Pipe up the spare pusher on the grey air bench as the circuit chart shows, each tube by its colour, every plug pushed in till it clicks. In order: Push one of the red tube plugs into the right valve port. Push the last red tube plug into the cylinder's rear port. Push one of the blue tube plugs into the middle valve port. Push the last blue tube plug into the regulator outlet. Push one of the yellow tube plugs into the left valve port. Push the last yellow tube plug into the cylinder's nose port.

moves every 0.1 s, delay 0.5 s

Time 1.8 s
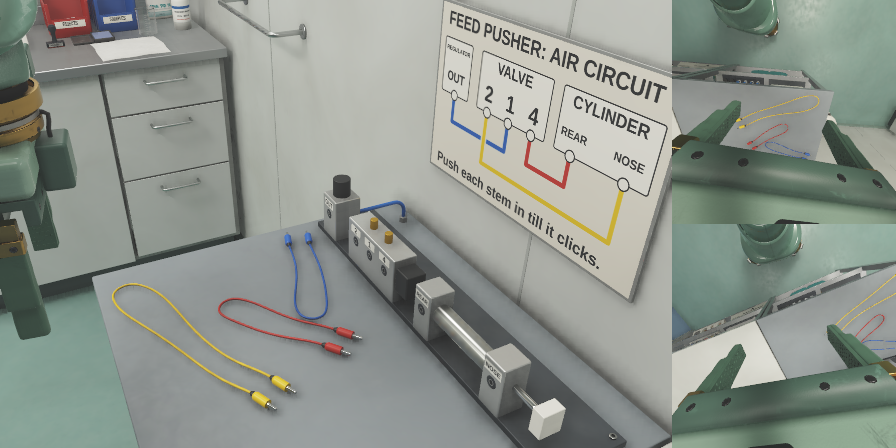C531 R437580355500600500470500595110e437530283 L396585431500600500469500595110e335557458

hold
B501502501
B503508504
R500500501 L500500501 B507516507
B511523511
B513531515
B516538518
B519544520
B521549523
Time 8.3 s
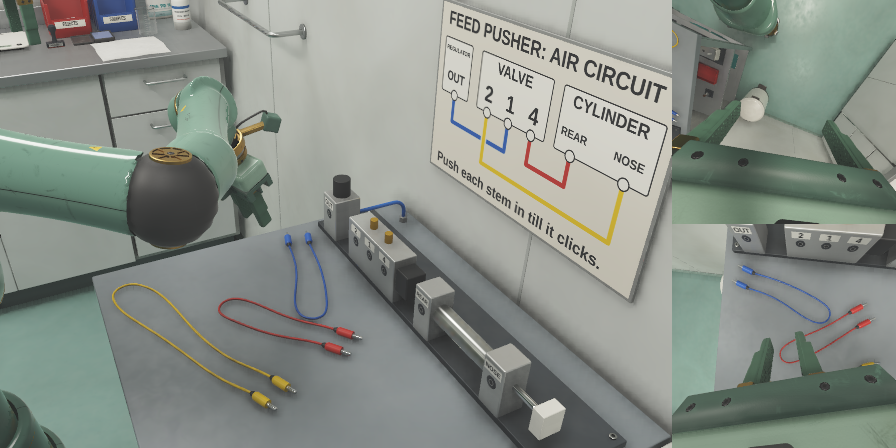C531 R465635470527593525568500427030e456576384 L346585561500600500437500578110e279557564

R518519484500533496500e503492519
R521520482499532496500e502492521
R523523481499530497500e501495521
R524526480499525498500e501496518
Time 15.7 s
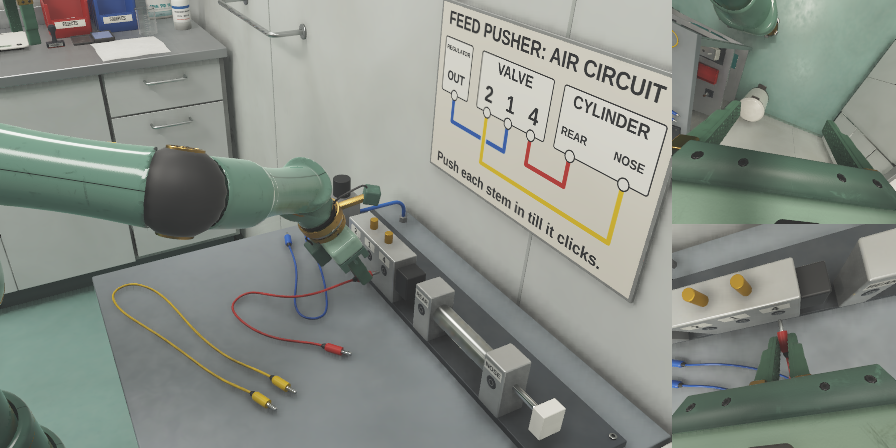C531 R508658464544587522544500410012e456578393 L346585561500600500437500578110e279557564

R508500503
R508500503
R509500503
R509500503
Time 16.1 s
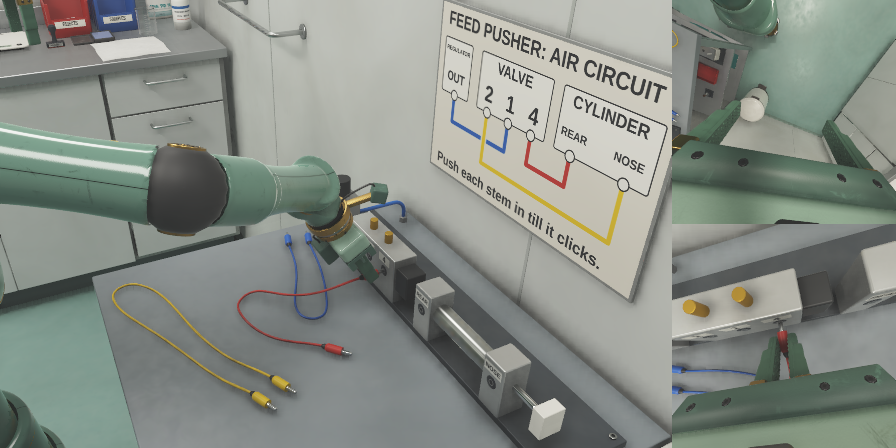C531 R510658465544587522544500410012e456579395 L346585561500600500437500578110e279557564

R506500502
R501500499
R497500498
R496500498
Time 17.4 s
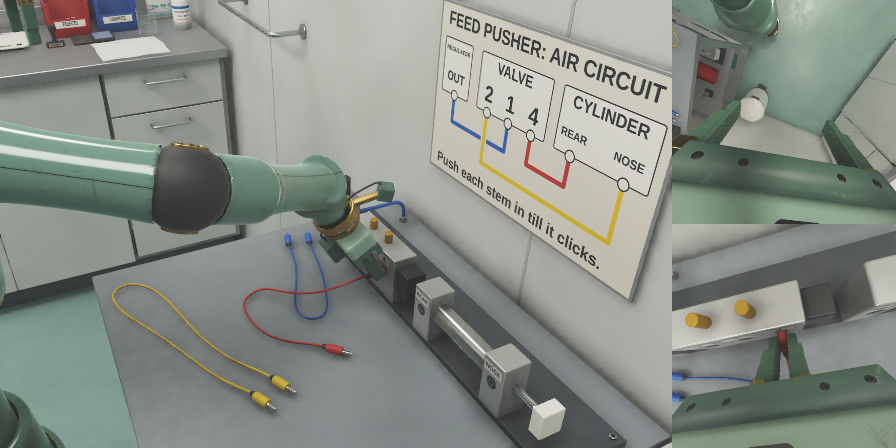C531 R513658467545587522544500410012e456580397 L346585561500600500437500578110e279557564

R497494498
R494488497500501500500
R489482492500504500500
R483480486499509500500e502482486
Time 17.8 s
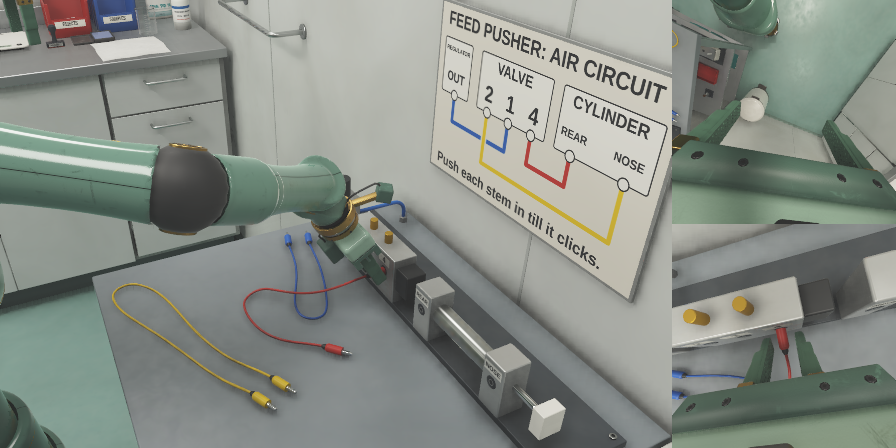C531 R512659466544587522544500410030e456580397 L346585561500600500437500578110e279557564

R481485481500518500500
R480494477500527500500
R480503475500530500500
R480508474500530500500
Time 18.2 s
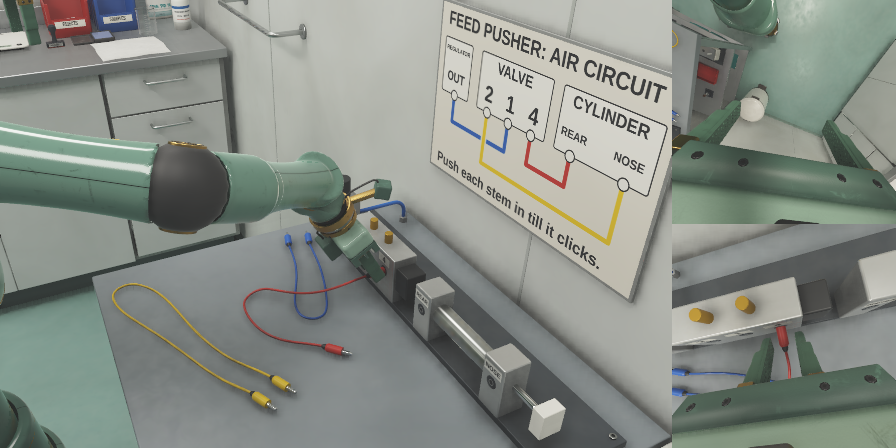C531 R511656465544587522544500410030e457578395 L346585561500600500437500578110e279557564

R480510474499531501500
R480510475499530501500
R481510477499526500500
R482510480500521500500
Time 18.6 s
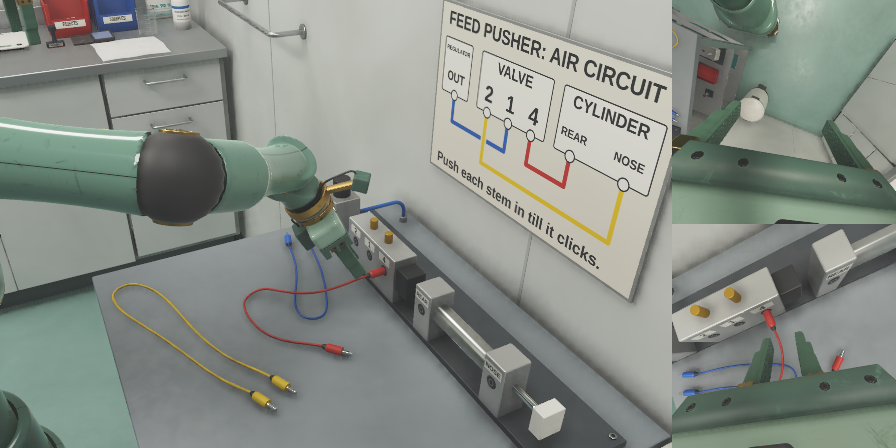C531 R502650456549587507514500401030e457573389 L346585561500600500437500578110e279557564

R486508484500514500500
R491505489499506500500
R495503494
hold
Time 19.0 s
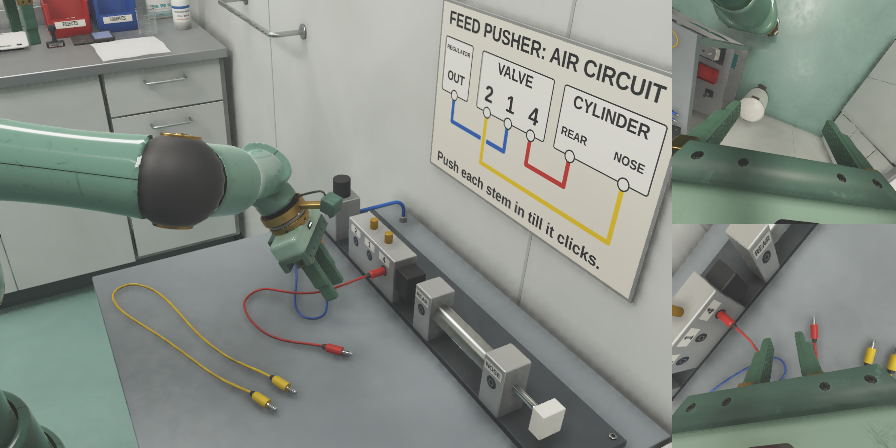C531 R494654447548587488474500403030e457574390 L346585561500600500437500578110e279557564

hold
hold
R503504498
R506509495500498500500
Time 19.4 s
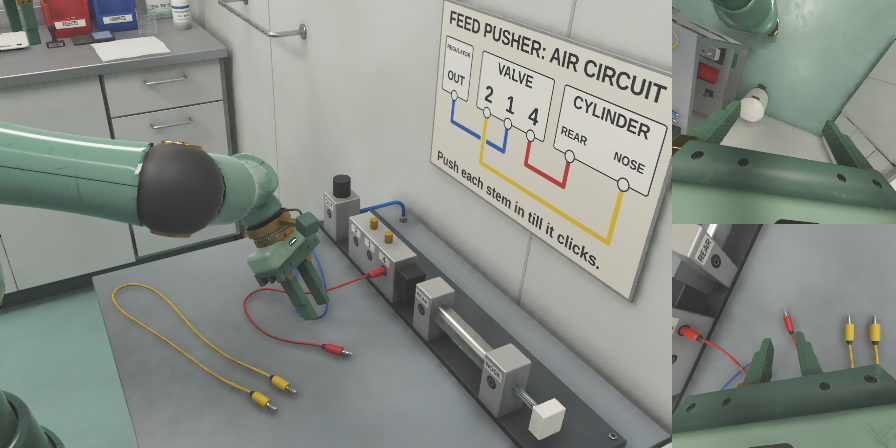C531 R488657440545586477454500411030e457576389 L346585561500600500437500578110e279557564

R510517492500495500500
R513522490500493500500e498508495
R512522492501495500500
R508519496501498500500
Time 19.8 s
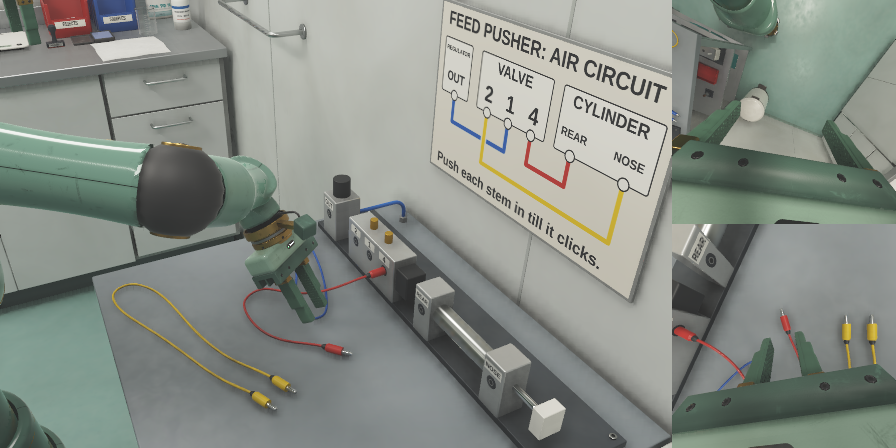C531 R488658439545586477454500411030e457576389 L346585561500600500437500578110e279557564

R504514498500499500500
R502509499
hold
hold
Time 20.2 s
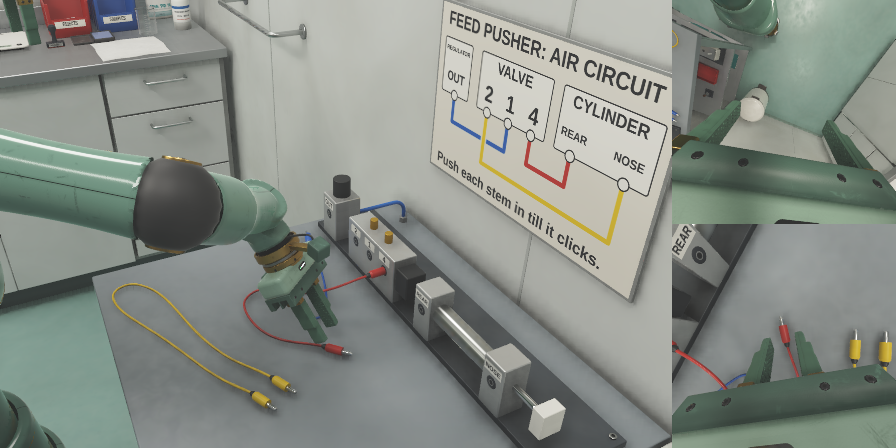C531 R493666436546587480461499408030e456579387 L346585561500600500437500578110e279557564

hold
R500500500500500500495
hold
hold
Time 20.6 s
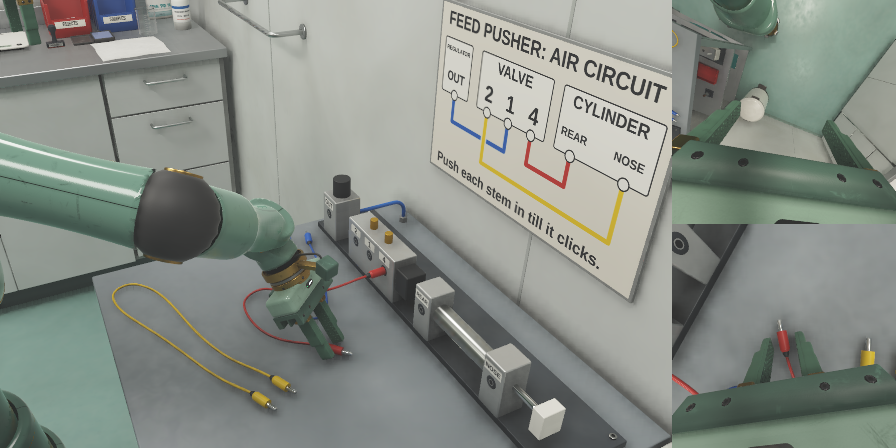C531 R495672435546587481462500408030e455583388 L346585561500600500437500578110e279557564

R500499500500500500475
hold
hold
hold
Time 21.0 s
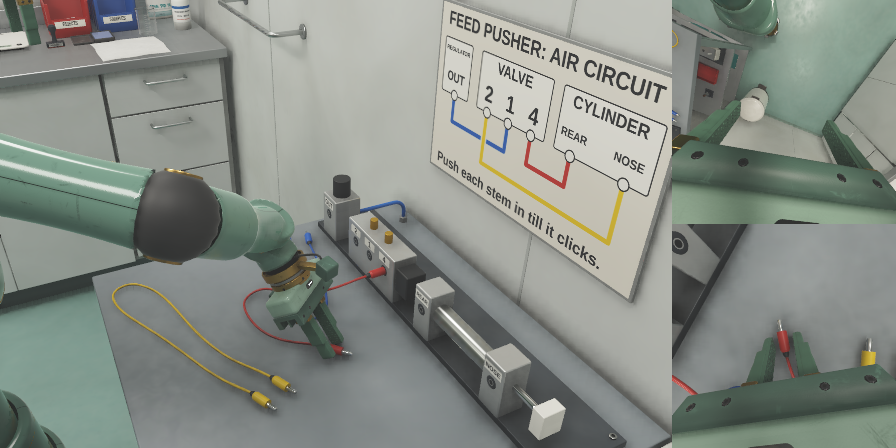C531 R495672435546587481462500407025e455583388 L346585561500600500437500578110e279557564

R499500499
hold
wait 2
R500495500
R501488500
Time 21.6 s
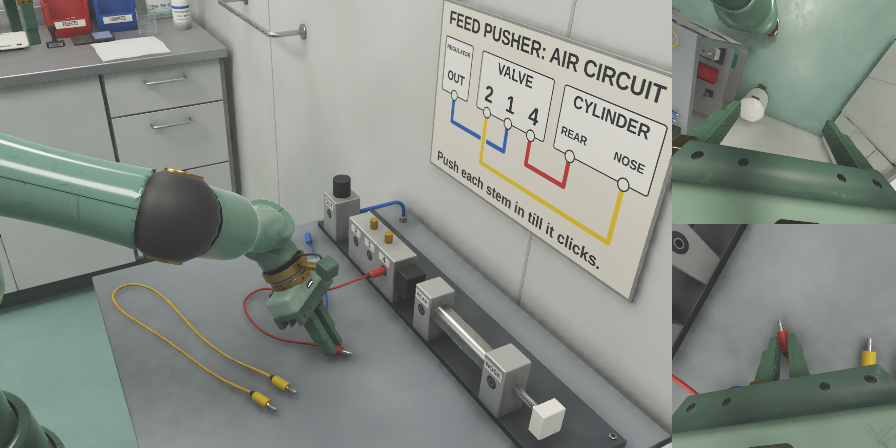C531 R495672435546587481462500407012e455583388 L346585561500600500437500578110e279557564

R504479500500497500500
R508473499500493500500
R515472499500490500500
R519476499500489500500
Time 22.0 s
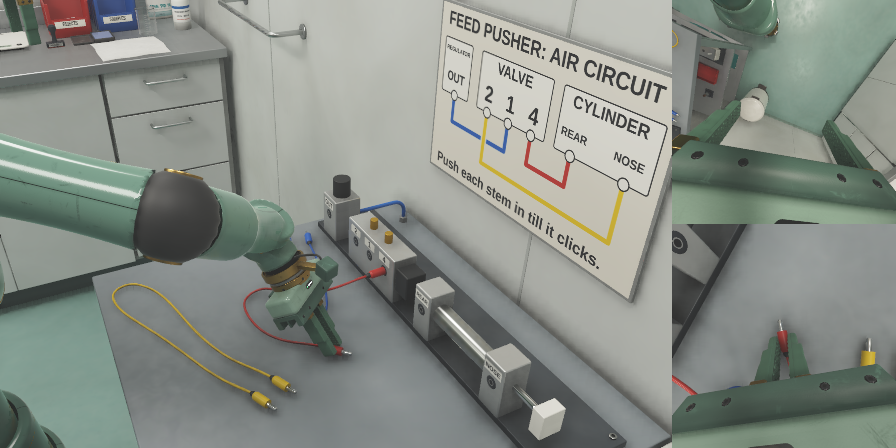C531 R495671435546587481462500407012e455583388 L346585561500600500437500578110e279557564

R516483499500492500500
R511490499
R505495500500499499500
hold
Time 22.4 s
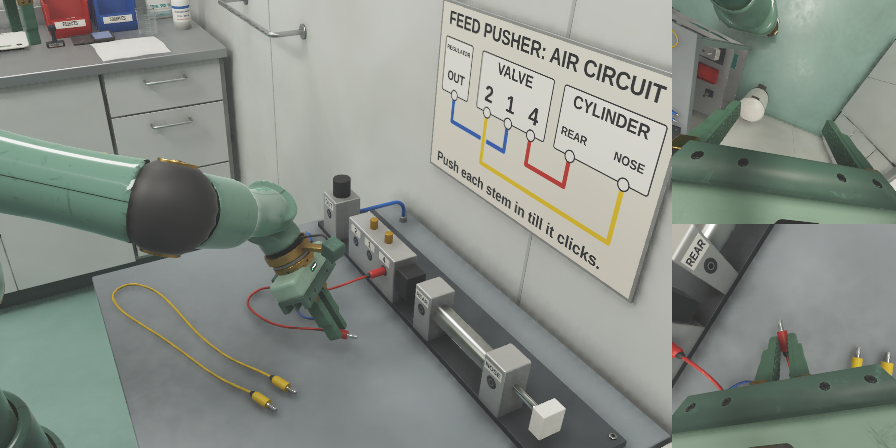C531 R499661435548587485471500404012e456577383 L346585561500600500437500578110e279557564

hold
hold
R502498498500497500500
R505496496500493500500
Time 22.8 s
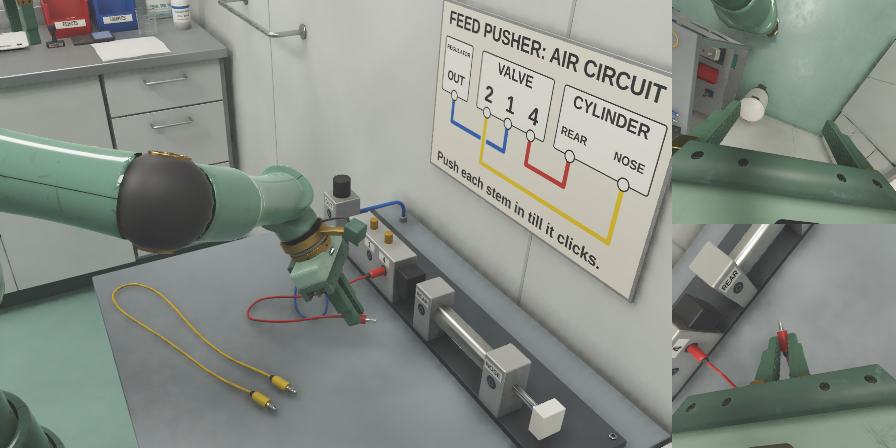C531 R504656435549587489478500402012e455574380 L346585561500600500437500578110e279557564

R508496497499487500500
R511499498498481499500
R513502501498475499500
R514504502498471499500e498498491
R513505503498473499500e498498493
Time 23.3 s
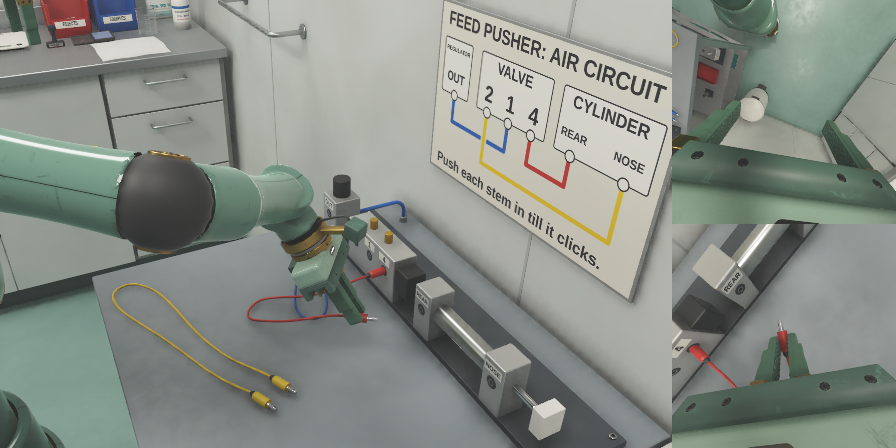C531 R504655434549586490480500402012e455574380 L346585561500600500437500578110e279557564

R510505503498477500500
R508505502498484500500
R507503502499491500500
R504501501
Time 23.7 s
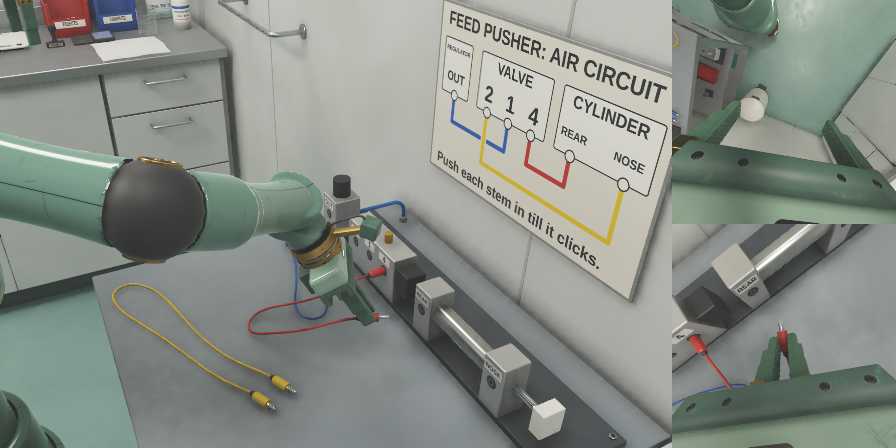C531 R509655434551586501508497400012e454574375 L346585561500600500437500578110e279557564

R501500500
hold
hold
R505500503
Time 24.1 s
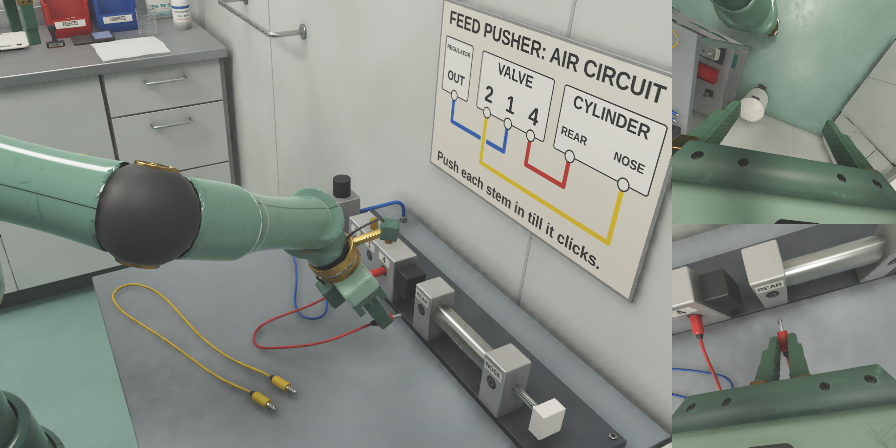C531 R514657435548586515541494409012e454574374 L346585561500600500437500578110e279557564

R511500506
R513500507
R512499506
R510499505
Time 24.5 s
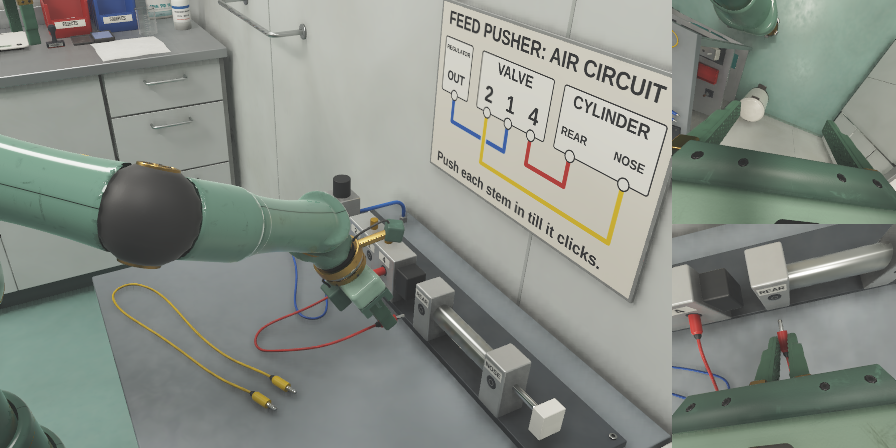C531 R515658435547587517543494410012e454574374 L346585561500600500437500578110e279557564

R508499503
R506500503
R506500503
R506500503
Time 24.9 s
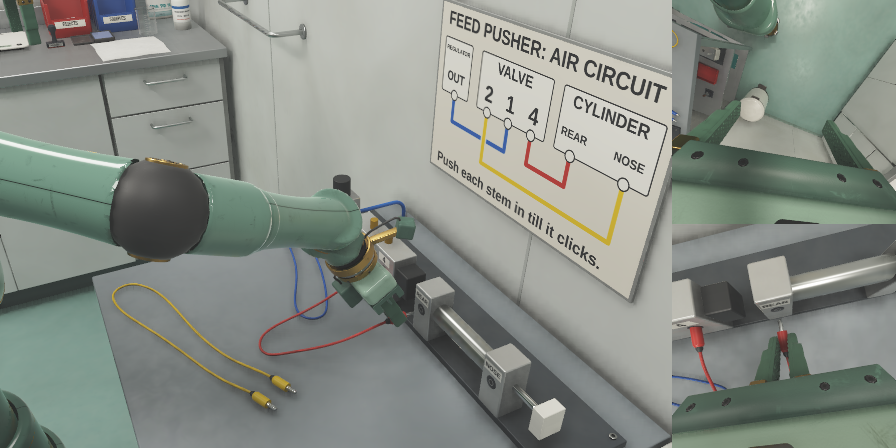C531 R520658438547587517543494410012e455575379 L346585561500600500437500578110e279557564

R508500504
R509500504
R509500504
hold
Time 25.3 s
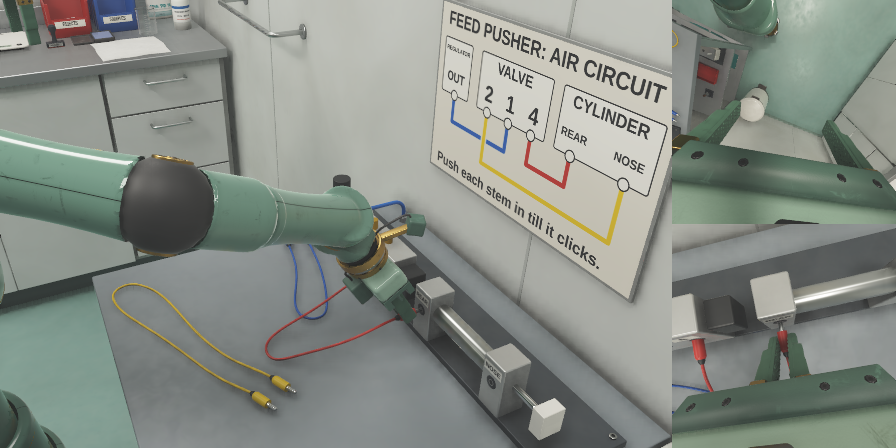C531 R523658439547586517543494410012e455576382 L346585561500600500438500578110e279557564

hold
R500500500
R497500498
R496500498
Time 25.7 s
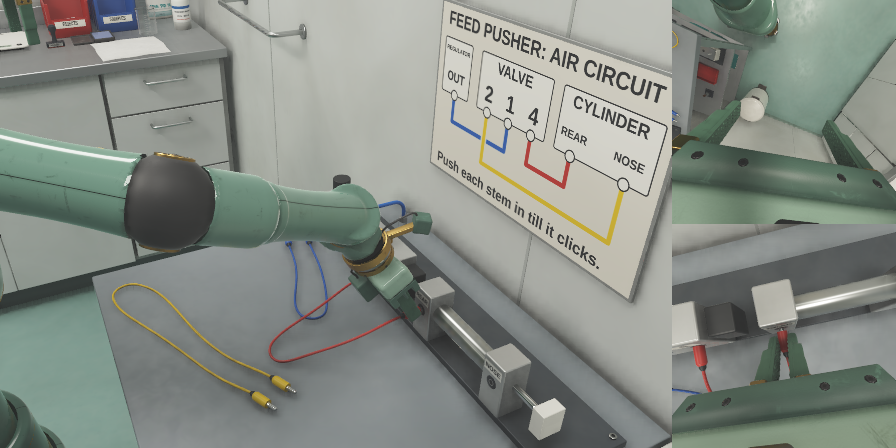C531 R525658440546587516543494410012e456577385 L345585561500600500438500578110e279557564

hold
hold
hold
R496500499500499501518
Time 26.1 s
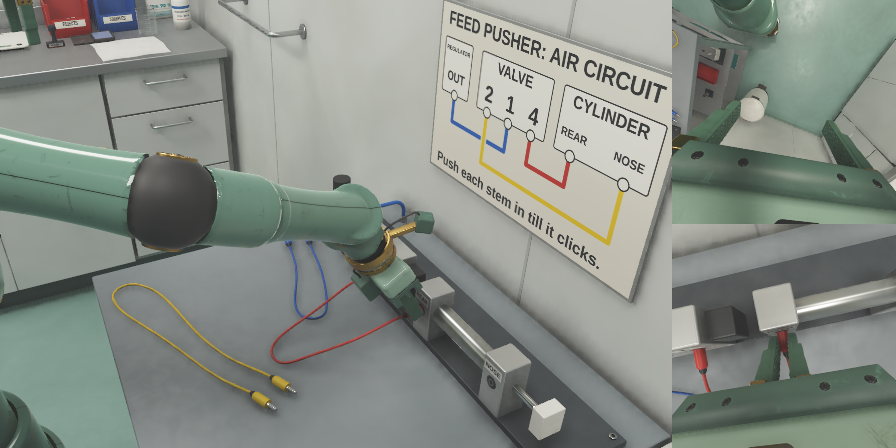C531 R525658441547587516543493410012e456577385 L346585561500600500437500578110e279557564

hold
R497499498
hold
hold
hold
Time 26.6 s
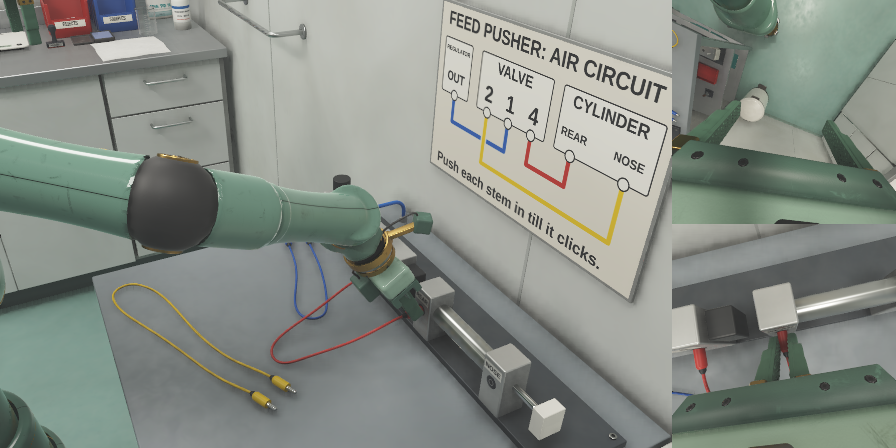C531 R525658441548586517543493410012e456577384 L346585561500600500437500578110e279557564

hold
R497493499
R493487499
R484479505500498500500
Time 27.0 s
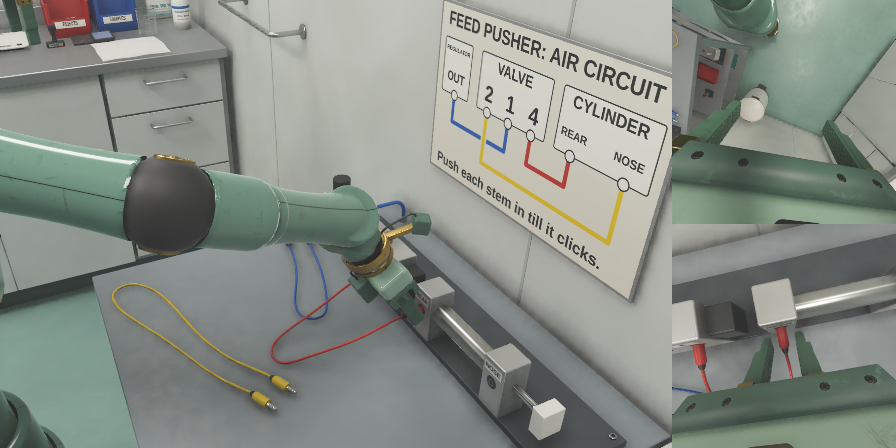C531 R525658440547586517544494410030e456577383 L346585561500600500438500578110e279557564

R476476515500493500500
R473485531500484500500e501489501
R474498543501476501500
R474505549501472501500
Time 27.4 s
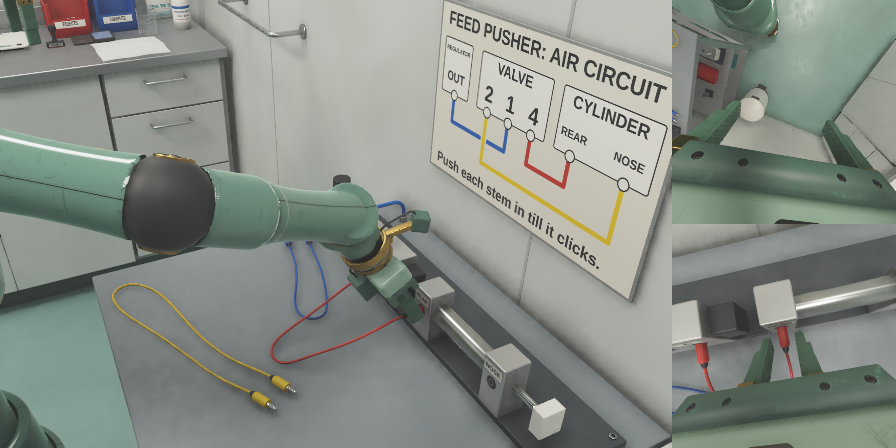C531 R523655440547586517544494410030e456575381 L346585561500600500437500578110e279557564

R474506548501471501500
R474504547501470501500
R474504547501470502500
R474505547501471502500
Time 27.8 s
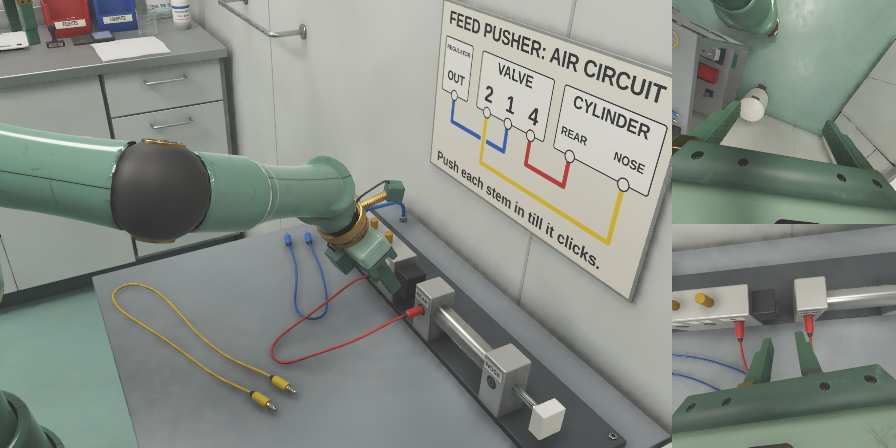C531 R514649450544586525559494419030e456571379 L346585561500600500437500578110e279557564

R474506546501471502500
R474508544501470501500
R474511543501471501500
R476515540501477501500
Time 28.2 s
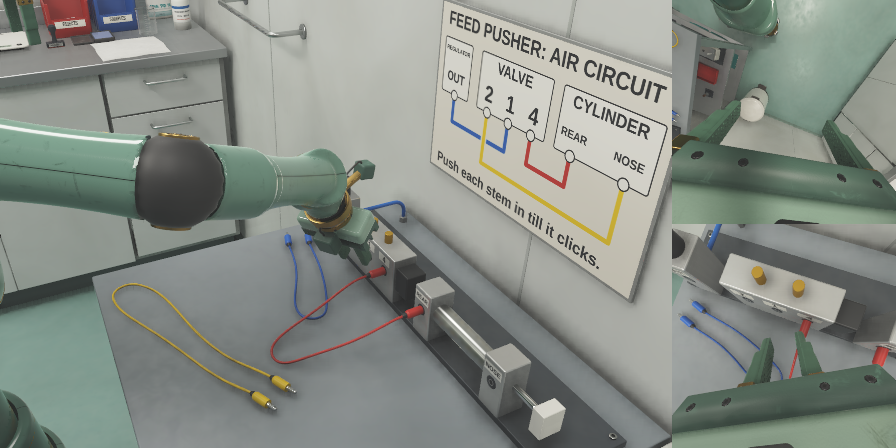C531 R503652471527587542588496452030e457573389 L346585561500600500437500578110e279557564

R480516536500483500500
R486514525500491500500
R491510515500497500500
R497505506
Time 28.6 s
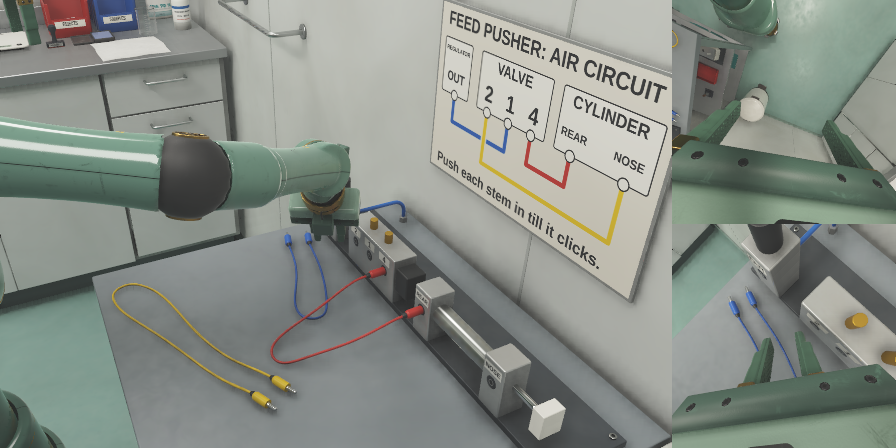C531 R491656493501587550600500499030e455582409 L346585561500600500437500578110e279557564

hold
hold
hold
R498502504501500497493
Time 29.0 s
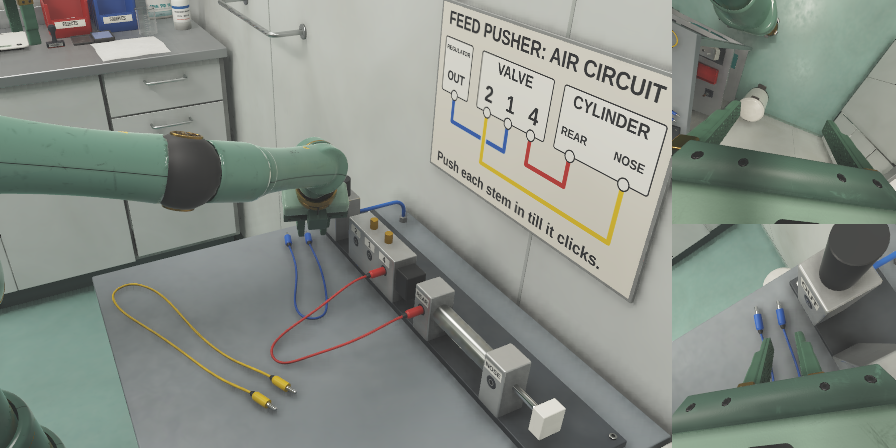C531 R484662505492587549599501515030e450587422 L346585561500600500438500578110e279557564

R497505508501500494500
R497509512501501490500
R496511516502501488500
R496513515502500491500
R498515510
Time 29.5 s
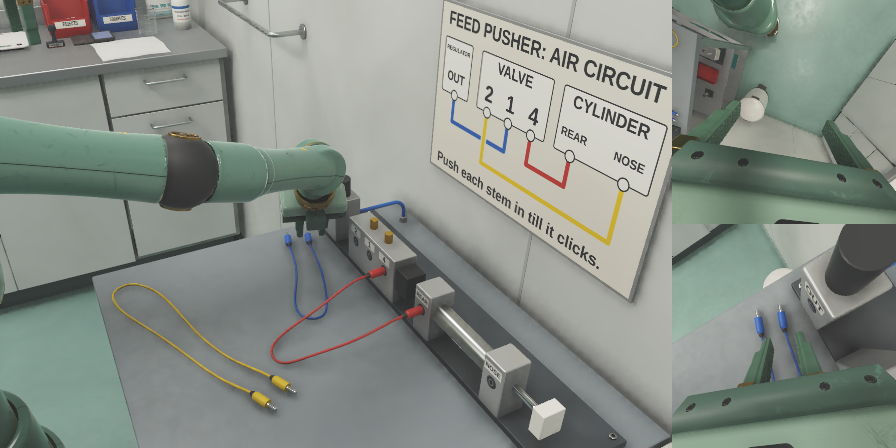C531 R484662506492587549599500515030e448588424 L346585561500600500437500578110e279557564

R500513506
R501509503
R501504501
hold
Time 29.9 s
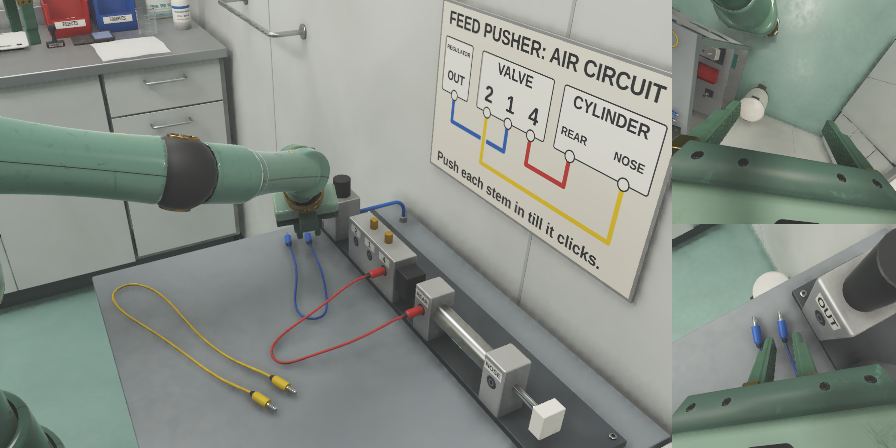C531 R482667512505586551598485515023e447591427 L346585561500600500437500578110e279557564

hold
R500501500500500500497
hold
R500501500500501500480
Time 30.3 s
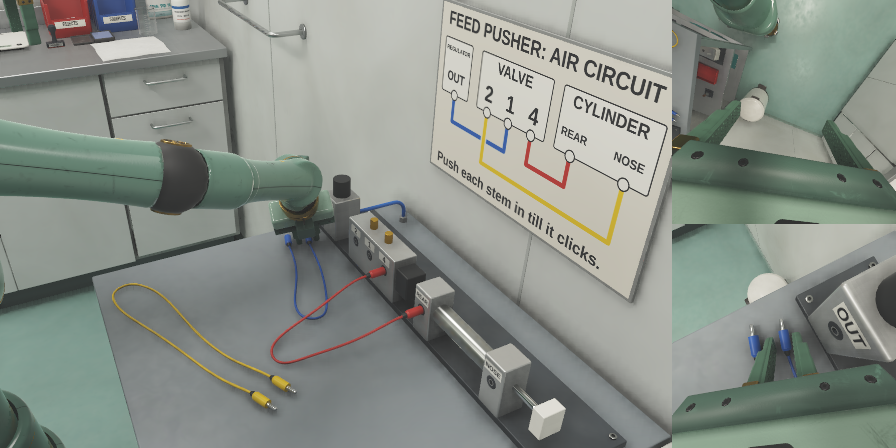C531 R483672514506586551598484515023e443594431 L346585561500600500437500578110e279557564

hold
hold
hold
hold
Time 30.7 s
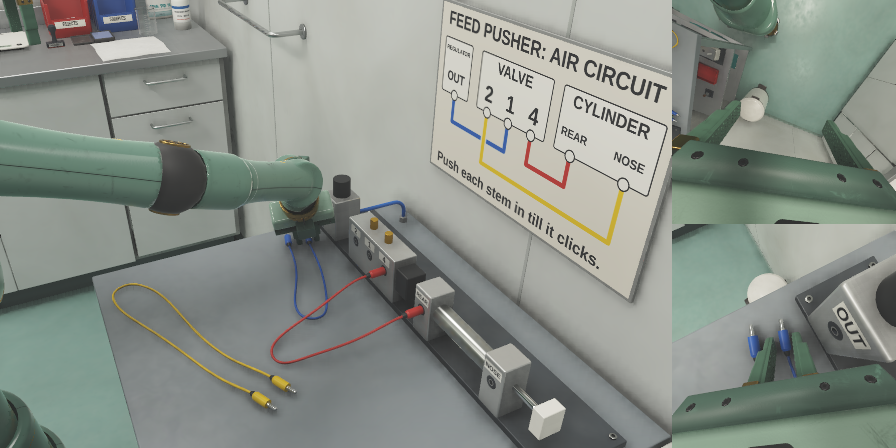C531 R483672514506585552598484515020e443594431 L346585561500600500437500578110e279557564

hold
R500495500
R500488500
R501478496500505503500
R502471490500511507500
R503471485500514510500
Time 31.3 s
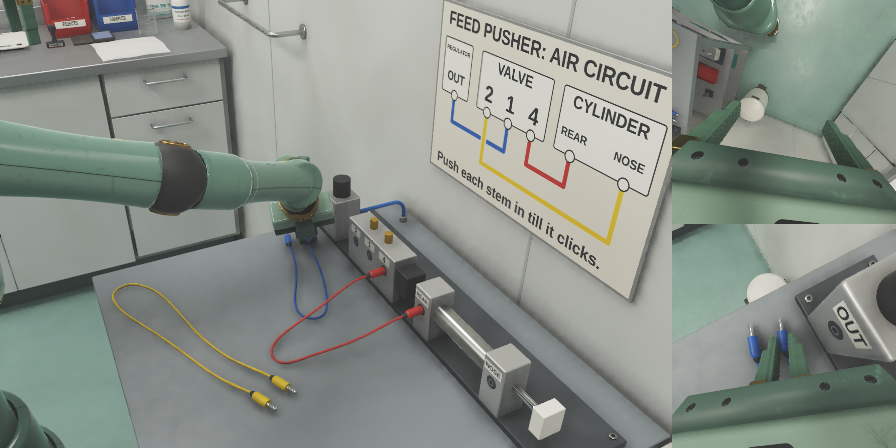C531 R483672514507586551598484514012e443594431 L346585561500600500437500578110e279557564

R504477483499515511500
R504483485499511508500
R502489488500505504500
R501495493
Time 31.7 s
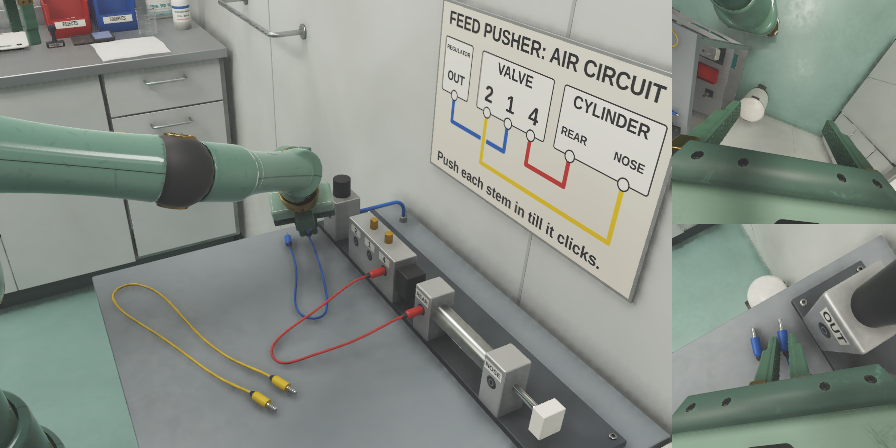C531 R483663512507586551599488506012e448587426 L346585561500600500437500578110e279557564

hold
hold
hold
R501498493500502500500
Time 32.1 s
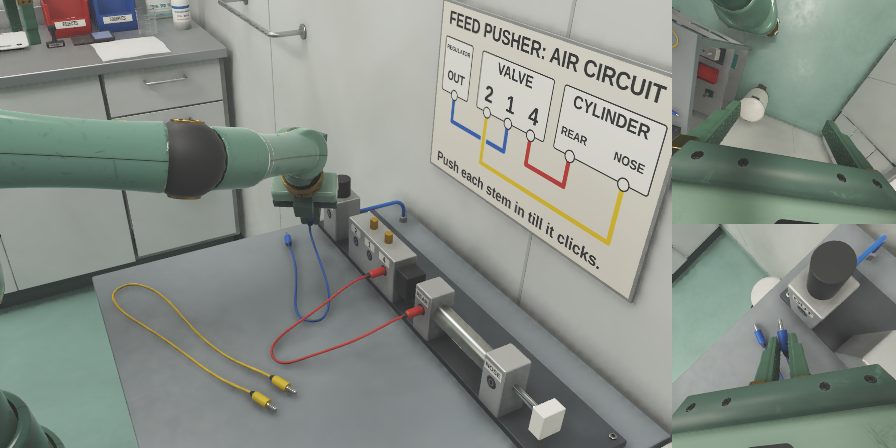C531 R485656507506587550600499490012e452582420 L346585561500600500437500578110e279557564

R502497485500506500500
R504497477500514500500e508484480
R506497472500523500500e508479478
R506496468500529501500e507480477
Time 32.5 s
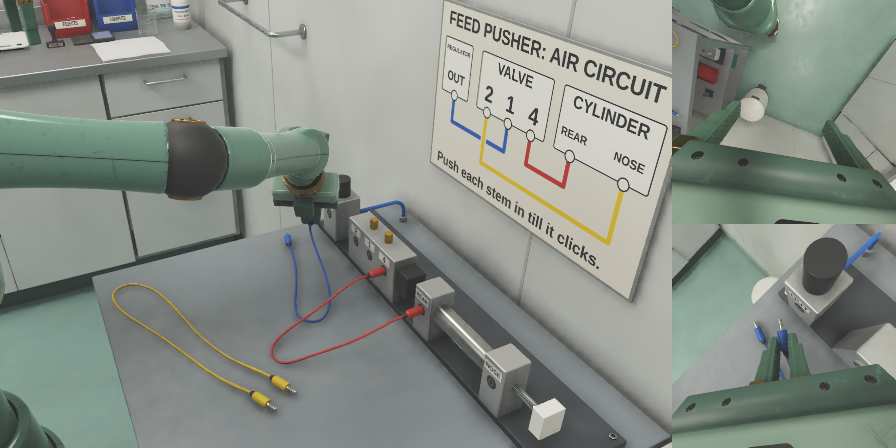C531 R485656506505587550599500490012e453581418 L346585561500600500437500578110e279557564

R506496466500533501500e505485479
R509498465499535500500
R511500465499535500500
R513504468500533500500
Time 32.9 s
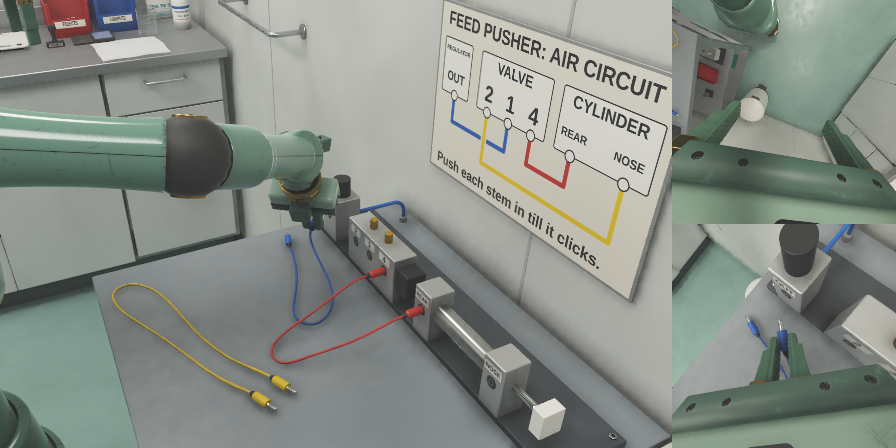C531 R486655498513587548597500474012e455578412 L346585561500600500437500578110e279557564

R515507472500528500500
R514509480500519500500
R511509488500509500500
R506506495499503500500
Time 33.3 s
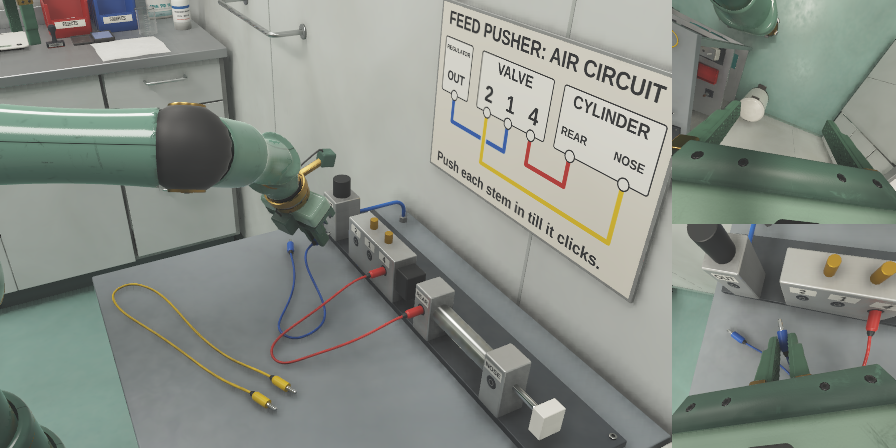C531 R490654483534587536573500432012e457571402 L346585561500600500437500578110e279557564

hold
hold
hold
R505500502
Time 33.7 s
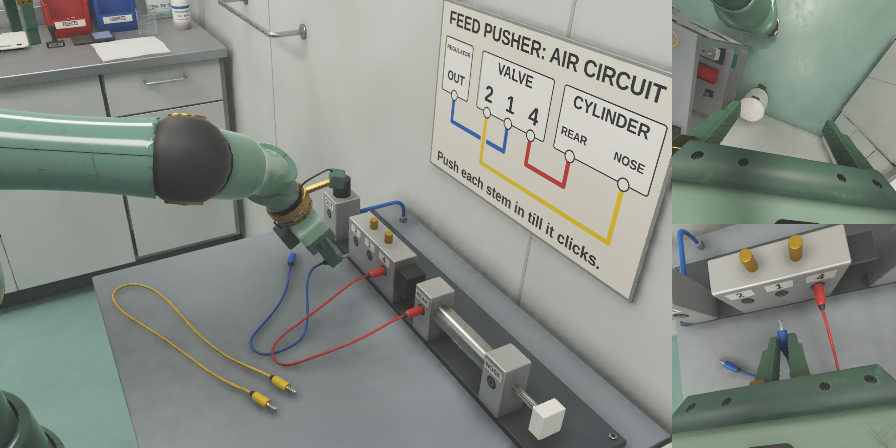C531 R496658472545586523545500411012e457574399 L346585561500600500437500578110e279557564

R511500505
R514499507
R514499507
R511499505
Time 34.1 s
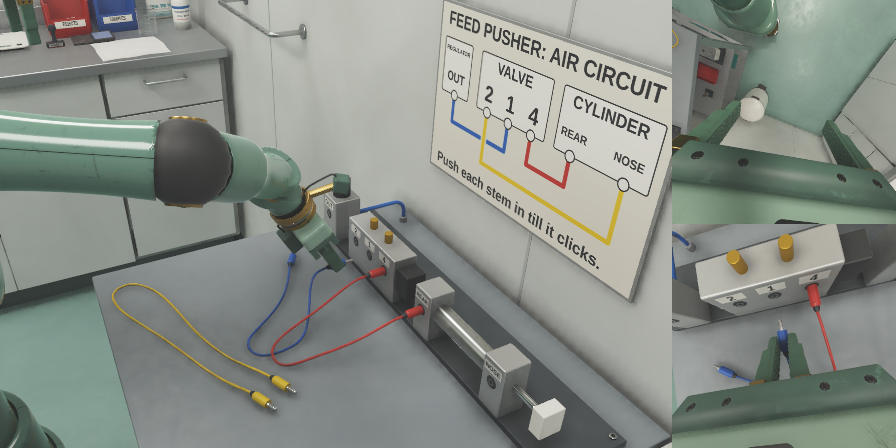C531 R496658472545587522544500410012e457574400 L346585561500600500437500578110e279557564

R507499503
R506499503
R507499503
R507500503
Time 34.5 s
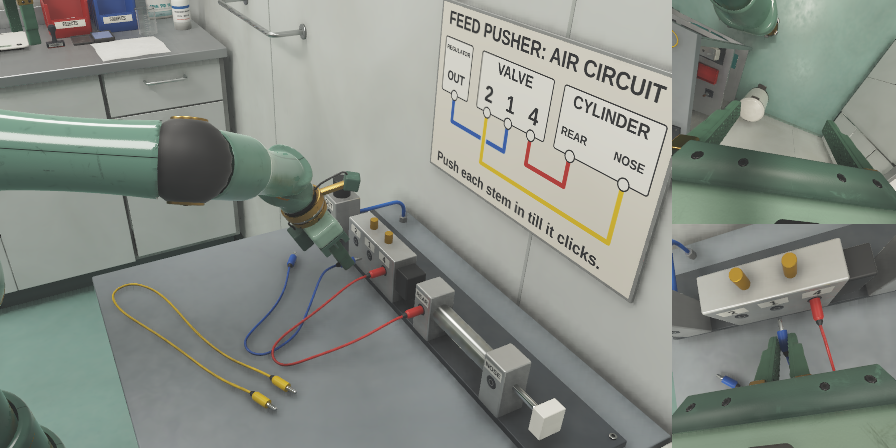C531 R501658475545587522544499410012e457575402 L346585561500600500437500578110e279557564

R508500503
R509500504
R509500504
hold
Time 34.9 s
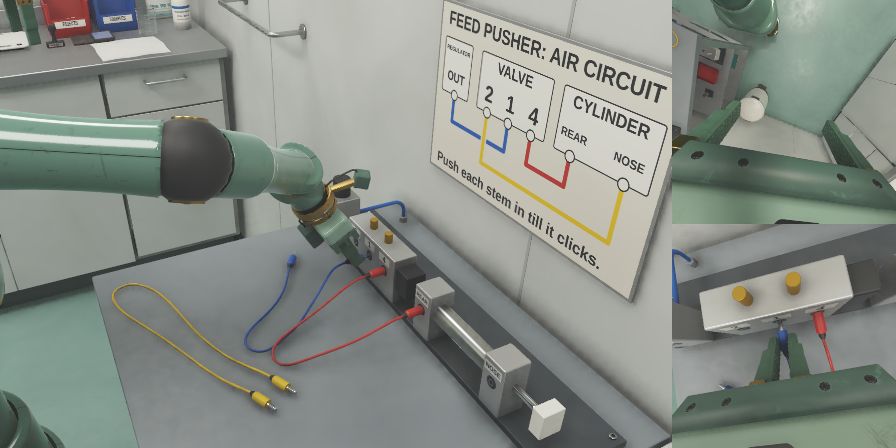C531 R505658476545587522544500410012e456576406 L346585561500600500437500578110e279557564

R506500502501501499500
R501500499e500496500
R497500498
R496500498
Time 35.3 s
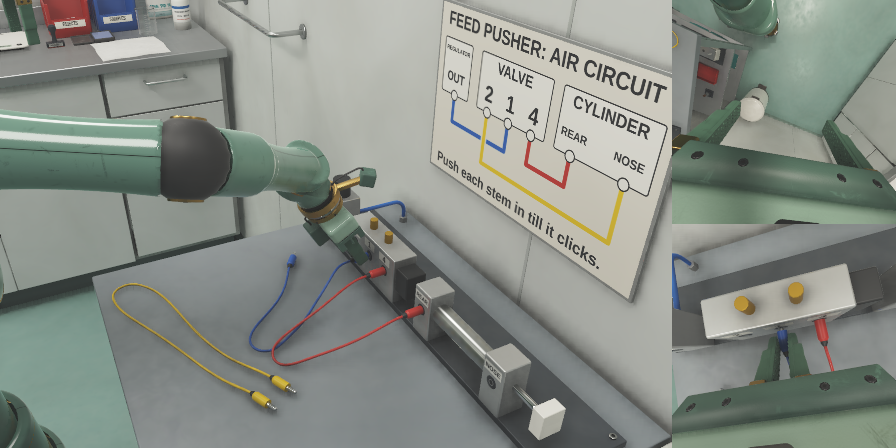C531 R507658477544587521544500410012e456577407 L345585561500600500438500578110e279557564

hold
hold
R497499498500500501518
hold
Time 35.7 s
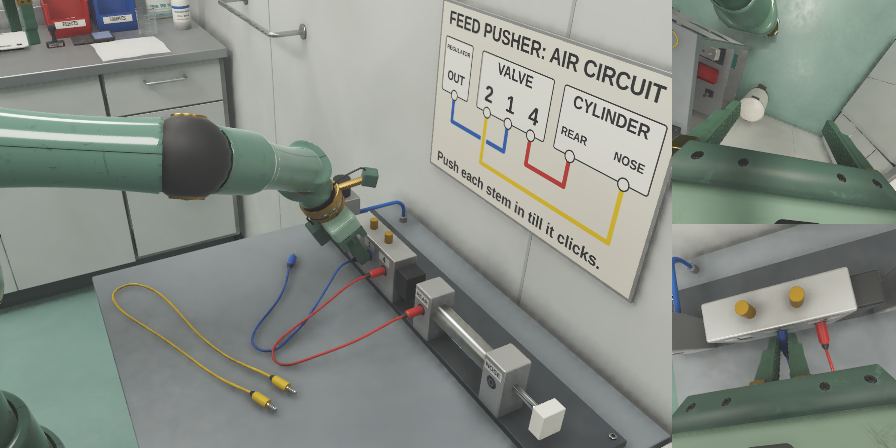C531 R507658478545587522544500410012e456576408 L346585561500600500437500578110e279557564

hold
hold
hold
hold
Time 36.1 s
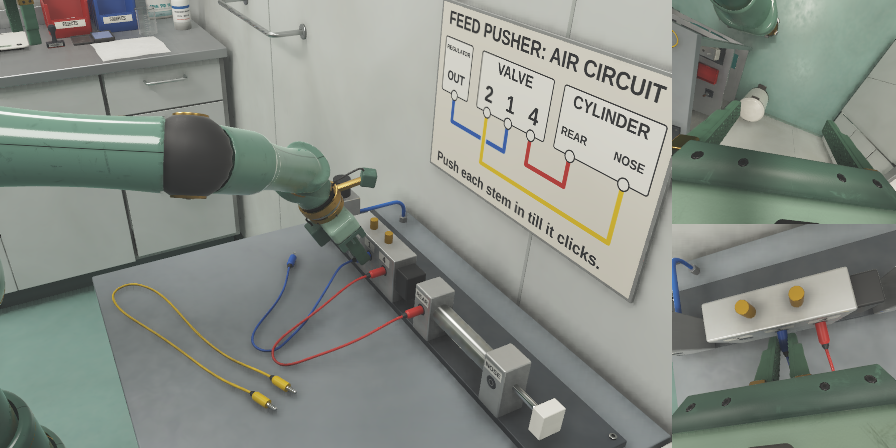C531 R507658478545586522544500410017e456576408 L346585561500600500437500578110e279557564

hold
R497495498
R493489497500499500500
R485483498500494500500
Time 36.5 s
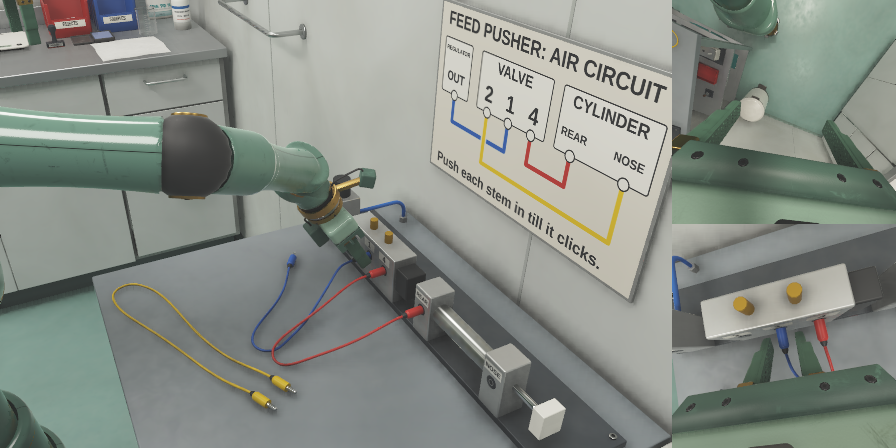C531 R507658477545587522543500410030e456576407 L346585561500600500437500578110e279557564

R476482501500489500500
R473491506500480500500
R472503512500473500500
R472511514500470500500
R472513514500469500500
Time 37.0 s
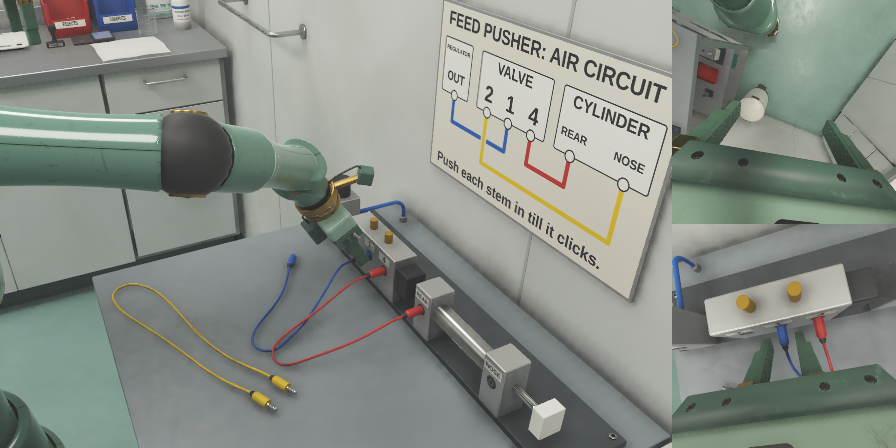C531 R505656477545587522544500410030e456574405 L346585561500600500437500578110e279557564

R472513514500468500500
R472513514500469500500
R474512513500473500500
R477511511501478500500
